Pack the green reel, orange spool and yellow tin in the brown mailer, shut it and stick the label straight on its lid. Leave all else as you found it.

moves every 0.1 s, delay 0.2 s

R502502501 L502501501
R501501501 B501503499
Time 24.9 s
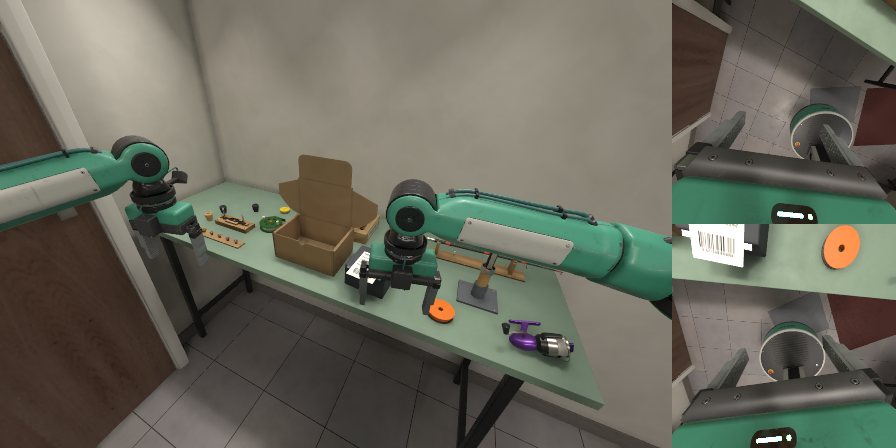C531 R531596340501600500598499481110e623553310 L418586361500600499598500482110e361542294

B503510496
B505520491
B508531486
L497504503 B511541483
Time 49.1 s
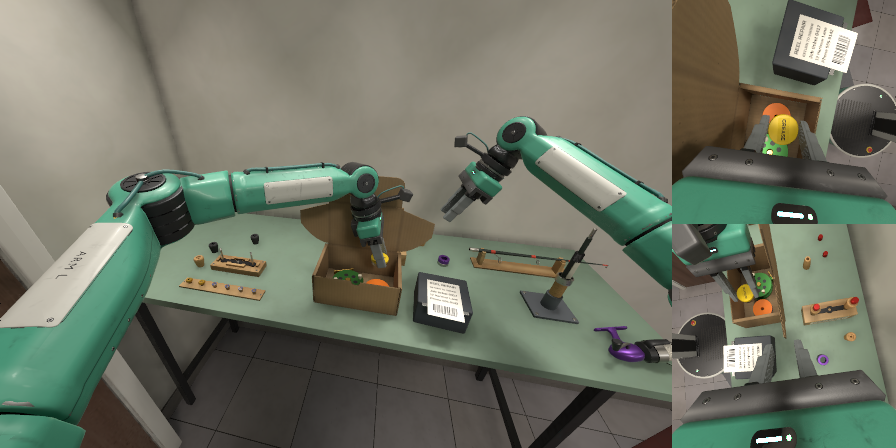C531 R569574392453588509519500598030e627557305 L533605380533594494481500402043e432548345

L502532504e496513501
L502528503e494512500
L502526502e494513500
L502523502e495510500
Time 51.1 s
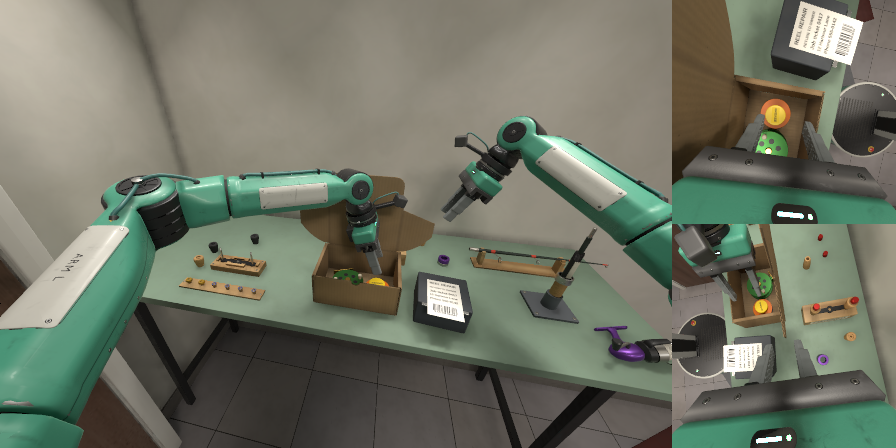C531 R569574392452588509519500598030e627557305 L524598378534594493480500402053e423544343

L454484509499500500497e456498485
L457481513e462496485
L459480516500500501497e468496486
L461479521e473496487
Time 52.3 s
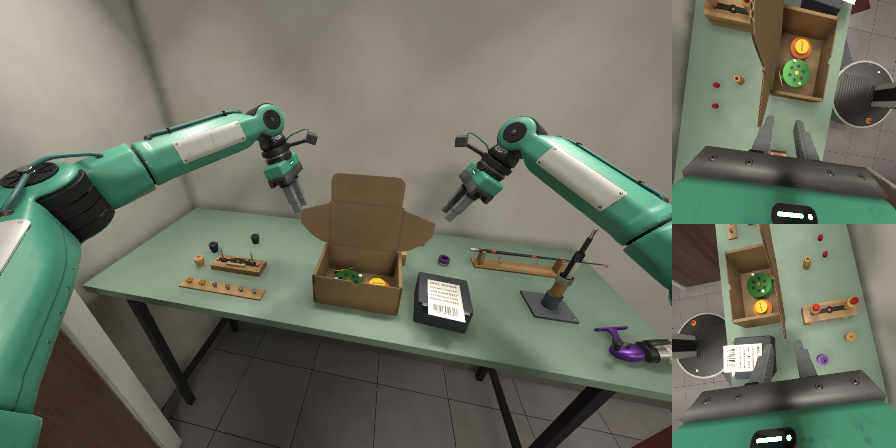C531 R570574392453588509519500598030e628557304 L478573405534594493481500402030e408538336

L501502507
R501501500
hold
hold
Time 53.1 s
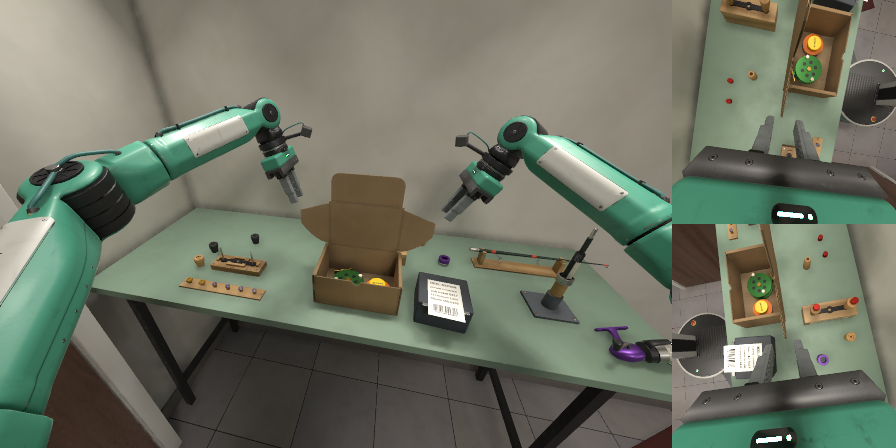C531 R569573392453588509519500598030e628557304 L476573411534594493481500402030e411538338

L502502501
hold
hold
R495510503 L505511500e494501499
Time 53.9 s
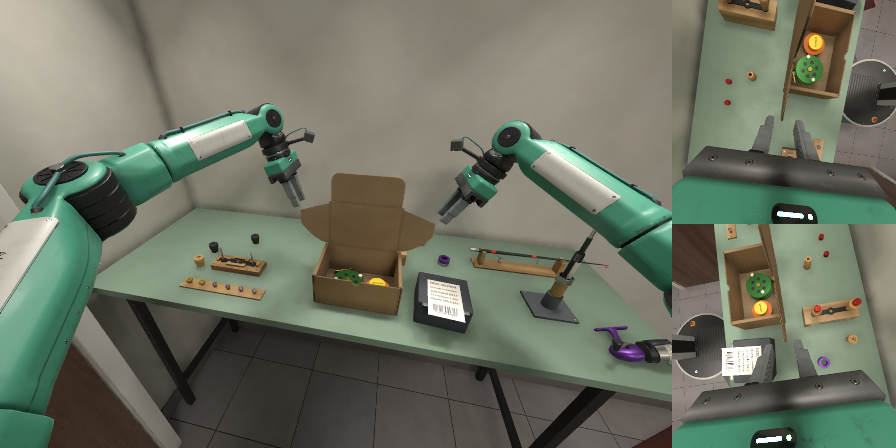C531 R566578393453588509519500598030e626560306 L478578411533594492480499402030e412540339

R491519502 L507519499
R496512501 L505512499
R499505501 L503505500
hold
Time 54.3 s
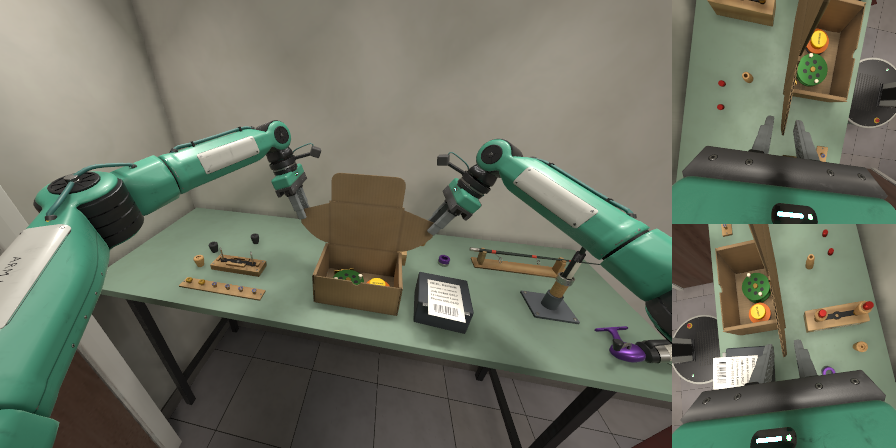C531 R561586394452587509519500598030e625564306 L482587410533594492480499402030e412544339

R501502501500500500470 L501501501500500500470
hold
hold
L501502501
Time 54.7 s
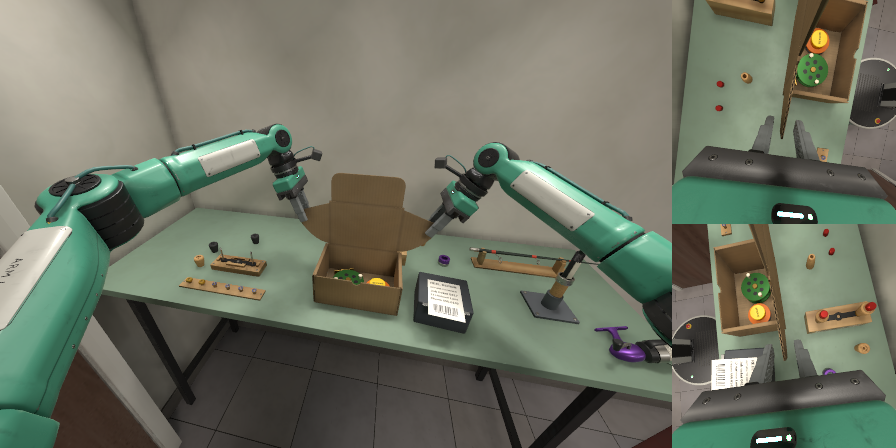C531 R561586394452587509519500598016e625564306 L482587410533594493480499402013e412544339

hold
hold
hold
hold
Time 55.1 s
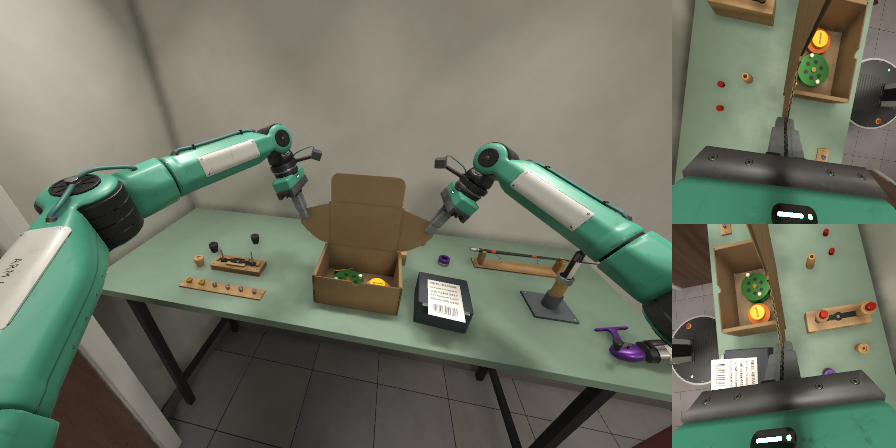C531 R561586394452587509519500598002e625564306 L482587410533594493480500402002e412544339

hold
hold
R499501496500507500505e505497496 L501502496500493500505
R498501492500515500500e513496490 L500502491500485500500
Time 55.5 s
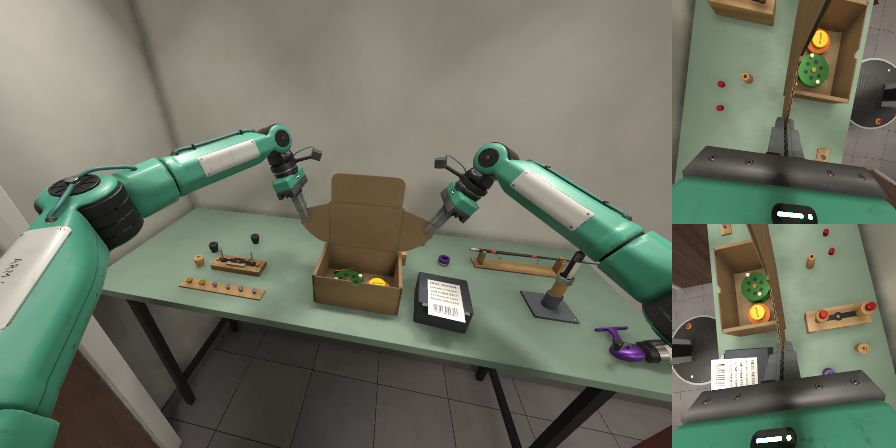C531 R561586394452587509519500598002e625564306 L482587410533594493480500402002e412544339

R497501490500518500500 L500502488500482500500
R496502490500518500500 L501502489499482500500
R496502491500518501500 L503502489499482500500
R495502491500518501500 L504502490500481500500
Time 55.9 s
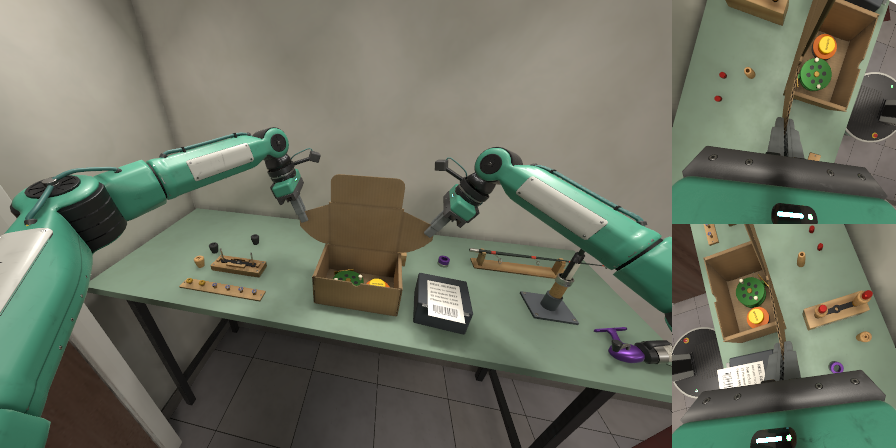C531 R560587390455587519539500592003e632564301 L481588406534594501501500400003e404543336

R494501492500519500500 L504502489500481500500e482494489
R493501492500518500500e502491499 L505502489499482500500e486491490
R492502493500518501500e500489501 L506501490499482500500
R492501494499518501500e498490502 L507501490500482500500
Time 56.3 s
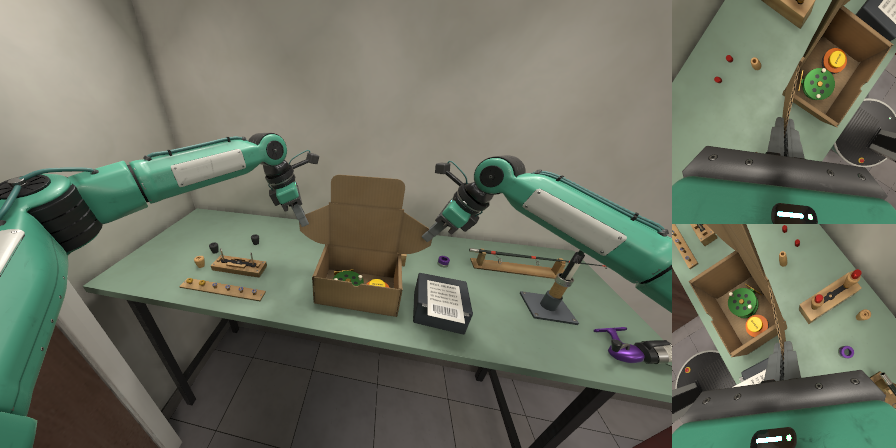C531 R557587386463587532566500575003e636563298 L482587401533594511532500405003e398539332

R491501494499518500500 L507502490500482500500
R491501494500518500500 L508502491500482500500
R490501495500518500500 L509501492499482500500
R490501496500518501500 L510501492499482500500
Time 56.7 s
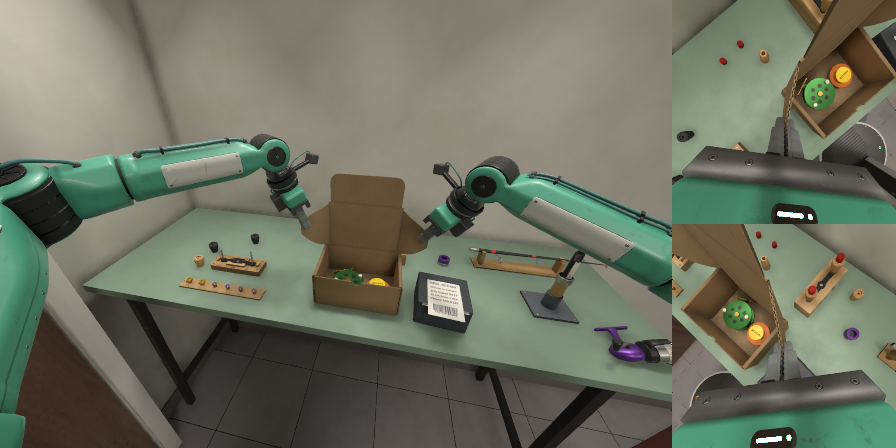C531 R554586383472587540582500557003e636560297 L484587397529594519554500416003e397536330

R489501497500518501500 L511502492500482500500
R489501498500518500500 L511502493500483500500e500490497
R489501498499517500500 L511502494500483500500
R489501499500517501500 L512502494500483500500
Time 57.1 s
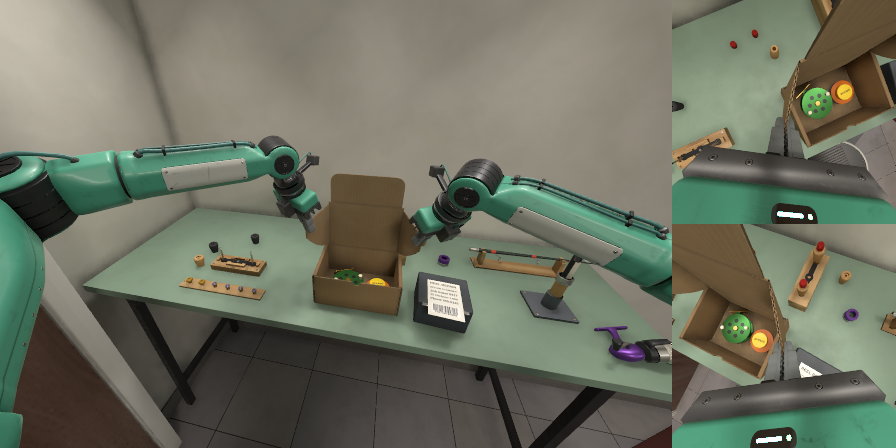C531 R549587381486587547596500528003e633557301 L487587393522594527578500437003e399532330

R488502499500518501500 L513502494500482500500
R488502499501518500500 L513502494501482499500
R488503499503517500500e476490516 L512503494503483499500
R488503499504516500500 L512505494504484498500
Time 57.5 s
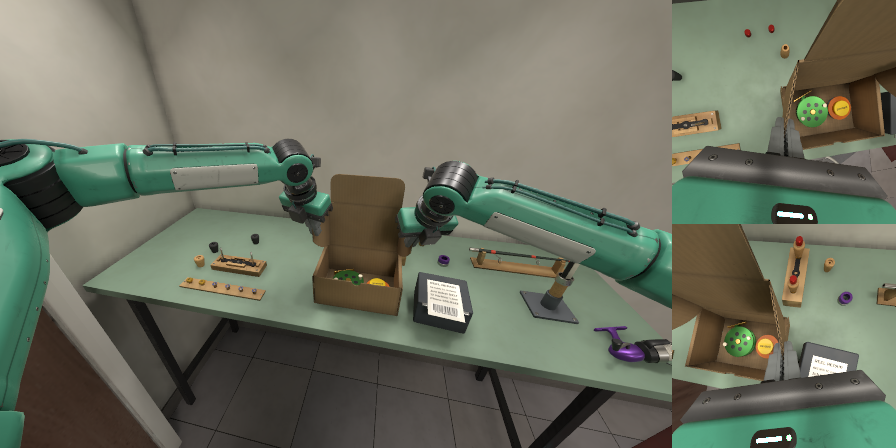C531 R545587380498587550600500504003e626556306 L491588391514594532591500458003e404528332

R488504498506516500500 L512506494506484498500e503492498
R489507497509514500500 L511508493508486497500
R491510495512510499500 L508510493511490497500
R494512494514505498500 L505513492514495497500
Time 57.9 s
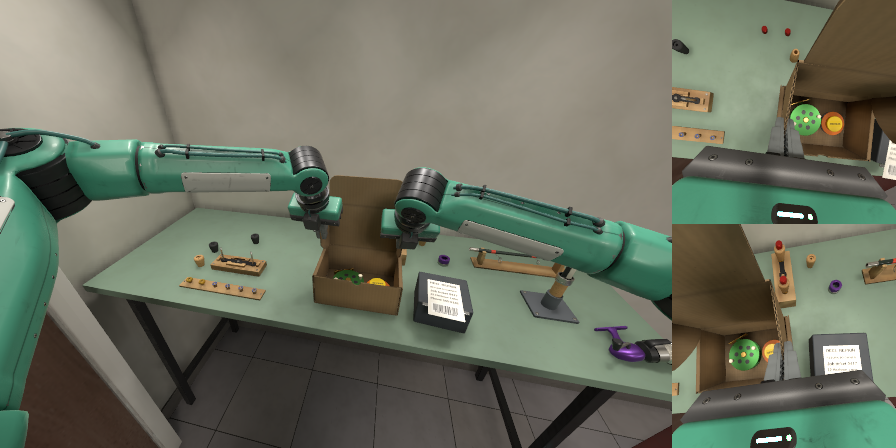C531 R540588378512582555598500479003e620554310 L495589388508590542598500483003e408525332

R496514493516500497500 L502515492516499497500
R499515493517497496500 L500517493517502497500
R500516493517496495500e497506502 L499518494518504498500e482512497
R500517494517496494500e496506503 L499518495518505499500e484514498
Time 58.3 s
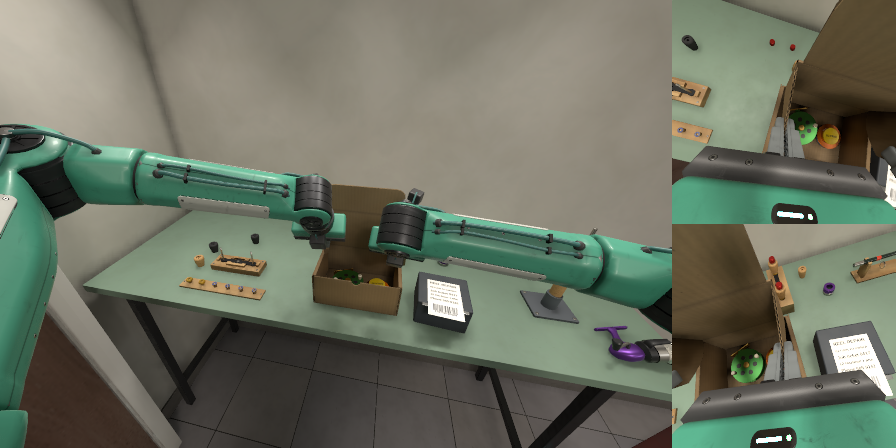C531 R538594375519565574596503473003e620558310 L495594384509576564599497489003e405527332

R501517495516496494500e494509504 L499518496517505499500e486517499
R501517497515496494500e494510504 L500518497515504499500e488511499
R501511499509497496500 L501512498509503500500e491516500
Le489510498
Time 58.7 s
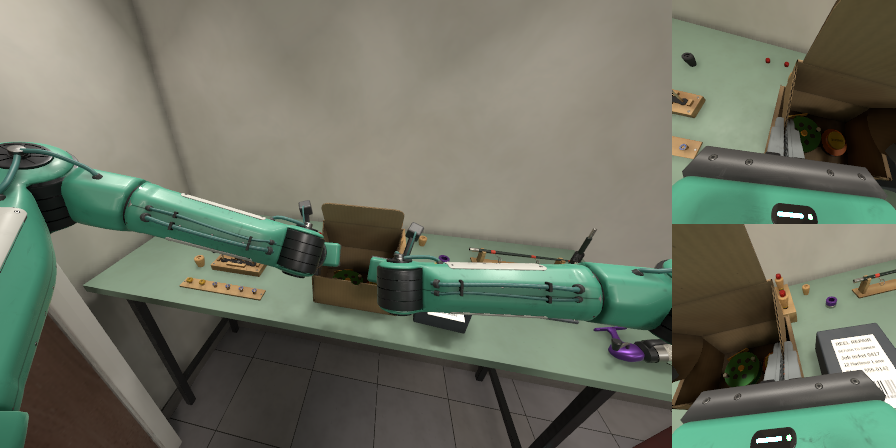C531 R538599373519546587597503477003e621562310 L494600382514559580599498484003e403532333

L502502501500501501500
hold
L503502501500501501513
hold
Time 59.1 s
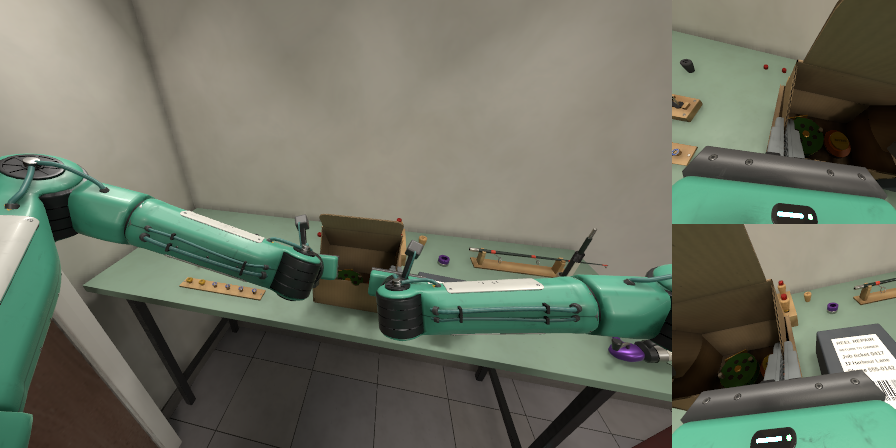C531 R538601372519540589598502478003e621563310 L494602381515554583599498483003e403535334

L502502501
hold
hold
hold
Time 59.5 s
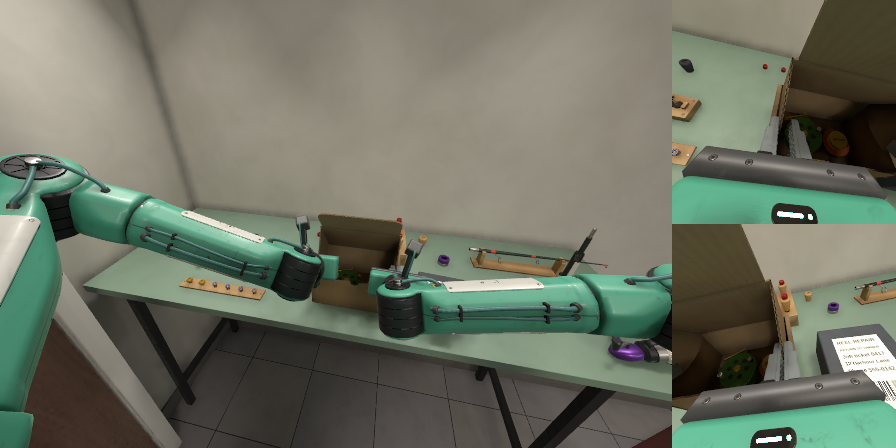C531 R538601372519541589598502479003e621562310 L494602381515554582598499482016e403535334

L501500500
L499495491
L497487482500501501504
L491480484498505503500
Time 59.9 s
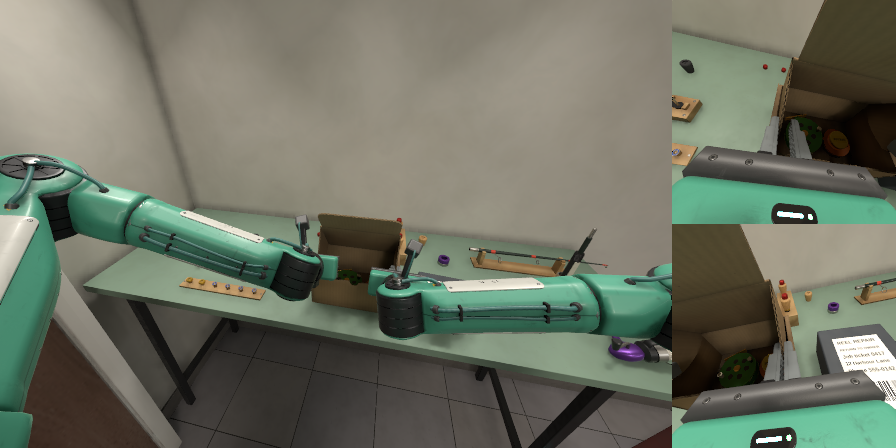C531 R538601372518541589598502479003e621562309 L494601379515554582598499482016e402534333

L485476493497509507509e463481472
R501502501 L481476504496512509500e461480467
L482478512495514511505
L485481517494514511500
